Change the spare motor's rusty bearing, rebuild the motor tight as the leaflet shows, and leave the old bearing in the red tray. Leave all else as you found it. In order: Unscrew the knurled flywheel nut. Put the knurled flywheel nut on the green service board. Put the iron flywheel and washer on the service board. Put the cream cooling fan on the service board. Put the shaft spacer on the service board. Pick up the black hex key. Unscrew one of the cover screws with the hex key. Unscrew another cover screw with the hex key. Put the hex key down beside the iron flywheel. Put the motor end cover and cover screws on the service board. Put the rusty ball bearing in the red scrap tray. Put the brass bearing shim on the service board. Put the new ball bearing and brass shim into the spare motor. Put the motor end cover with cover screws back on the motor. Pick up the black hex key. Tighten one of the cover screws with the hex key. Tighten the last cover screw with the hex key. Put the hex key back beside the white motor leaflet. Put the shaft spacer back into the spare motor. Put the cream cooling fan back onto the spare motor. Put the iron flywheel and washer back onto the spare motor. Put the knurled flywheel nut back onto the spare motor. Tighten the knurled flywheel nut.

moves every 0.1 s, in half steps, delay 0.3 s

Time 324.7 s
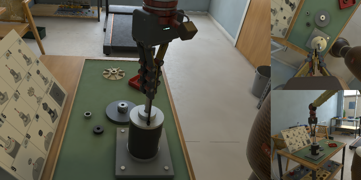C535 R512577363500600500582500557004e602455380

R498486499500428500500
R497492495502396501500
R496496492502382501500
R499496492500380500500
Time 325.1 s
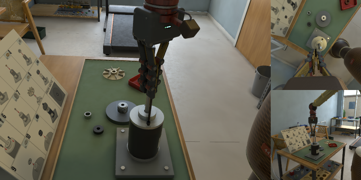C535 R512576363500600499580500560004e603455380

R502496491500378500500
R503498493500378500500
R505496494500378500500
R508496493500378500500
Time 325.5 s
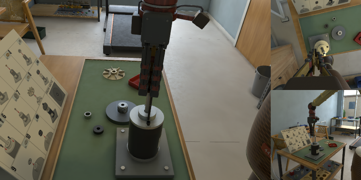C535 R512575361500600500500500600004e603455379

R509496495500378500500
R511498496500380500500
R511496499500380500500
R512496502500378500500
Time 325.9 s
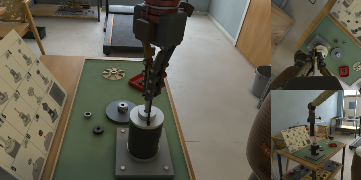C535 R512575359500600500429500571004e603455378

R512496504500378500500
R512498504500390500500
R506504502499444502500
R502510501499502502500
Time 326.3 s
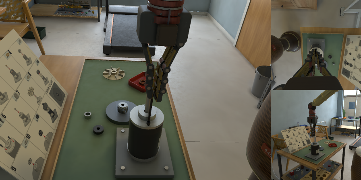C535 R514575359500600500401500489004e604455378

R499508502500518500500
hold
hold
hold
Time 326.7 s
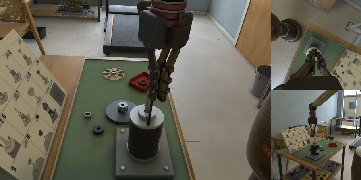C535 R515577359500600500413500450004e605454378

R499500502500550500500
R496500499500600500500
R493500499500622500500
R493498502500622500500
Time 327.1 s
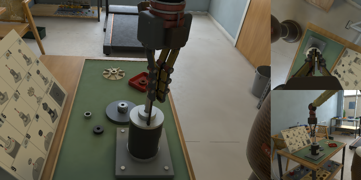C535 R515577359500600500411500454004e604455378

R493498505499622502500
R494498508499622502500
R495498509499622502500
R497498510499622502500
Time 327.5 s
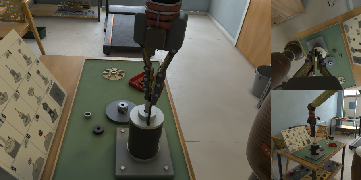C535 R513577359500600501408500539004e603455378

R498498512500622500500
R500496513500622500500
R503496513500622500500
R506496512500622500500
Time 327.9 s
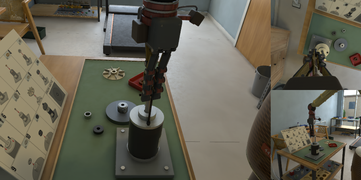C535 R512577360500600500474500597004e602456378

R507496511502622501500
R507496511502610501500
R505490507502554501500
R500484503503488500500
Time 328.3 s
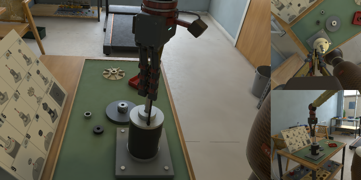C535 R512577362500600499560501580004e602456379

R498484499503430500500
R497494495500396500500
R496498492500382500500
R499496492500380500500
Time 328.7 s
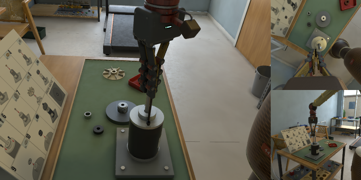C535 R512575363500600500576500565004e603455380

R502496491500378500500
R503496493500378500500
R506496492500378500500
R508496493500378500500
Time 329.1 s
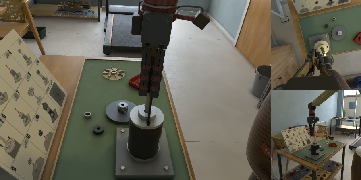C535 R512575361500600500511500599004e603455379

R509498495500380500500
R510498498500380500500
R511496499500378500500
R512496502500378500500
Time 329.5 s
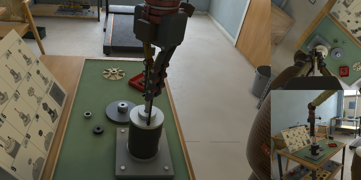C535 R513575359500600500422500562004e603455378

R513496503500378500500
R510498503500390500500
R505504504500444500500
R500510503500510500500
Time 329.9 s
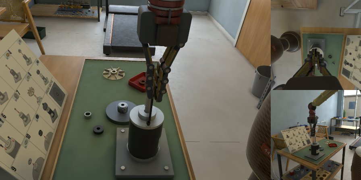C535 R515575359500600500402500478004e604454378

R496508499500568500500
R493500499499604502500
R493500499499618502500
R493500502500622500500
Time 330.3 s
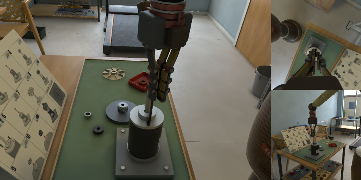C535 R515577359500600500413500450004e604455378

R493500505500622500500
R494500508500622500500
R495500509499622502500
R497500510499624502500
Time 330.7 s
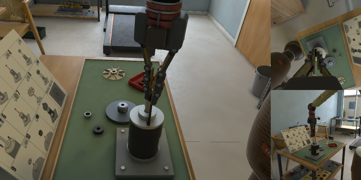C535 R513577359500600500408500539004e603455378

R498500512500624500500
R501498511500622500500
R503498513500622500500
R506496512500622500500
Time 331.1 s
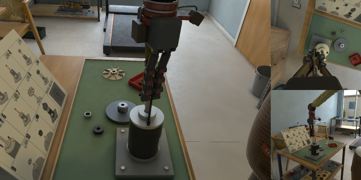C535 R512577360500600500474500597004e602456378

R507496511500622500500
R508496509500610500500
R505490507502554501500
R500484503502488501500
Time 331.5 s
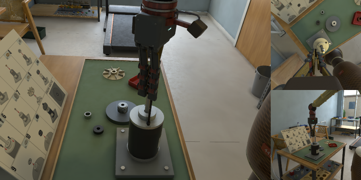C535 R512577362500600499559500580004e602456379

R498484499503430500500
R498492493501396498500
R496498492500382500500
R498496493500380500500
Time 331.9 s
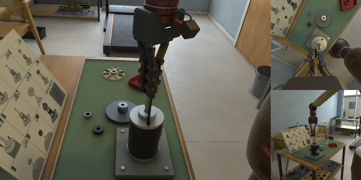C535 R512576363500600500580500560004e603455380

R502496491500378500500
R505496491500378500500
R506496492500378500500
R508496493500378500500
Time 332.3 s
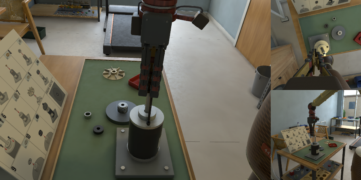C535 R512576361500600500500500600004e602455379

R509498495500378500500
R510498498500380500500
R511496499500380500500
R512496502500378500500
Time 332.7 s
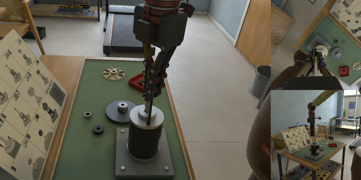C535 R513575359500600500422500562004e603455378

R512496504500378500500
R511498506500390500500
R505504504500444500500
R502510501500502500500
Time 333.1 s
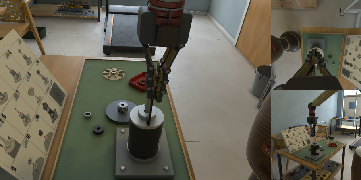C535 R514575359500600500401500489004e604454378

R500508500500518500500
hold
hold
R499500502499550502500
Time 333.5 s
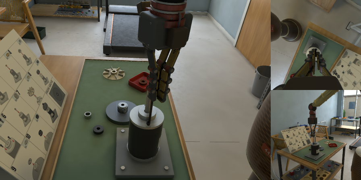C535 R515577359500600500414500448004e604455378

R494500501497600500500
R492500501498622499500
R493500502500624500500
R493500505500624500500
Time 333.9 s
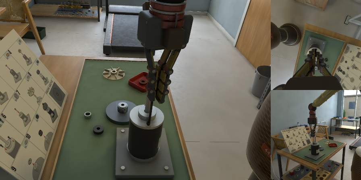C535 R515577359500600500407500463004e604455378

R495500506499622502500
R495500509499622502500
R497500510500624500500
R498500512500624500500
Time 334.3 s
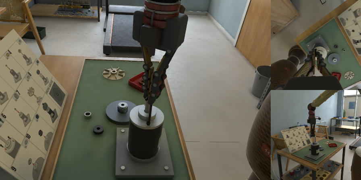C535 R513577359501600500419500559004e602456378

R500500513500624500500
R503500513500624500500
R506498512500622500500
R510498510502622501500
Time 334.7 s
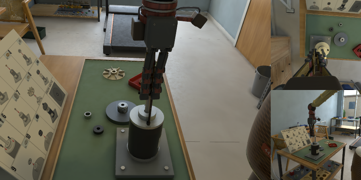C535 R512577361500600500496500600004e602456379

R508496509500610500500
R505490507500554500500
R500484503501488498500
R498482499503432500500
